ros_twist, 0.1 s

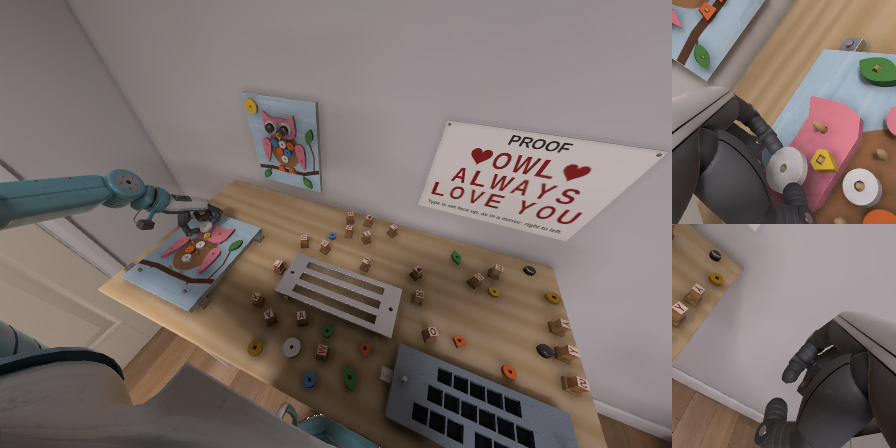R 329 -473 166, 0 0 -100, 99 -17 0, 9, tips 18 29 106, 18 64 108, 7 43 74. L 431 564 31, 0 0 -100, -94 35 0, 20, tips 17 -22 107, 17 -69 108, 6 -45 63. Base. Head 23 46. Camera 159 31 520, 64 27 -72, 39 -92 0

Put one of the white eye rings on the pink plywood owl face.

right_twist: {linear: {x: 0.000, y: 0.000, z: 0.000}, angular: {x: 0.00, y: 0.00, z: 0.00}}
right_gripper: {position: 0.009}
right_thumb: {thumb_x: 0.000, thumb_y: 0.000, thumb_z: 0.000}
right_index: {index_x: 0.000, index_y: 0.000, index_z: 0.000}
right_middle: {middle_x: 0.000, middle_y: 0.000, middle_z: 0.000}
left_twist: {linear: {x: 0.000, y: 0.001, z: -0.025}, angular: {x: 0.00, y: 0.00, z: 0.00}}
left_gripper: {position: 0.005}
left_thumb: {thumb_x: 0.000, thumb_y: 0.000, thumb_z: 0.000}
left_index: {index_x: 0.000, index_y: 0.000, index_z: 0.000}
left_middle: {middle_x: 0.000, middle_y: 0.000, middle_z: 0.000}
cmd_vel: {linear: {x: 0.000, y: 0.000}, angular: {z: 0.00}}
head: {pan: 0.00, tilt: 0.00}
